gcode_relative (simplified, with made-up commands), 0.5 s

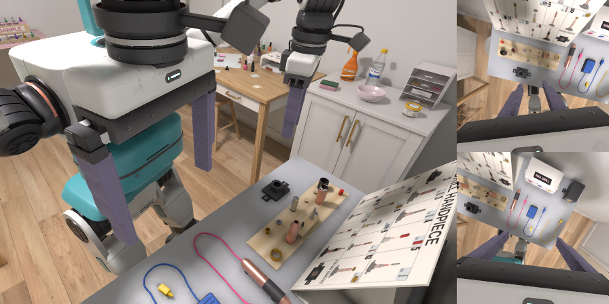R 388 -208 356, 0 0 -100, 0 -100 0, 128. L 428 141 289, 0 0 -100, 13 -99 0, 52. Base. Camera 556 -362 588, -39 69 -61, 85 52 4

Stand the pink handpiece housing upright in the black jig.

T2 G91 G1 X59.2 Y49.5 Z-93.6 A-0.4 B0.1 C6.7 S37.2
